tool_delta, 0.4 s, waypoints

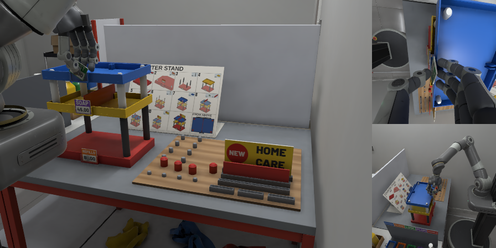R -332 156 1011, 5 99 14, 33 -15 93, 12, tips 0 -19 175, 30 17 178, 0 17 179, -30 16 178. Base. Camera 491, 0 33 94, 100 1 0

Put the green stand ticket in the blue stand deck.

R499503482500500500501t500499500i500501500m500500499r500500500 B500500500
